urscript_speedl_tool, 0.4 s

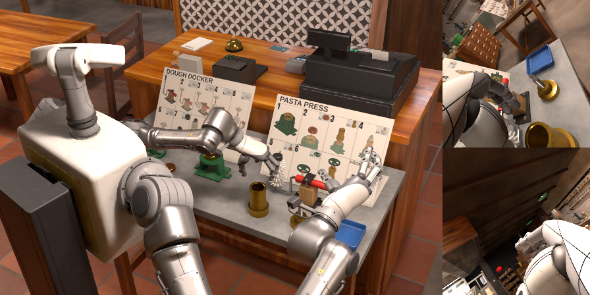R 243 728 981, 9 -2 100, 90 -43 -9, 104, tips 9 -10 133, 25 112 135, 7 113 135, -11 113 131. L 53 1017 1332, 5 99 16, -99 2 15, 72, tips 11 -7 134, 26 -95 135, 7 -95 135, -11 -43 71. Base. Camera 1174, -4 56 83, 100 6 0

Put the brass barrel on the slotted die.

speedl(in_tool([0.001, -0.001, 0.001, 0.00, 0.00, 0.00]), a=5) # right
rq_move(0) # right
set_thumb([0.000, 0.000, 0.000]) # right
set_index([0.000, 0.000, 0.000]) # right
set_middle([0.000, 0.000, 0.000]) # right
set_ring([0.000, 0.000, 0.000]) # right
speedl(in_tool([0.015, -0.001, 0.119, -0.05, 0.30, -0.02]), a=5) # left
rq_move(84) # left
set_thumb([0.001, -0.005, 0.000]) # left
set_index([0.000, 0.008, 0.000]) # left
set_middle([0.000, 0.006, 0.000]) # left
set_ring([0.000, 0.000, 0.000]) # left
set_base([0.000, 0.000, 0.000])
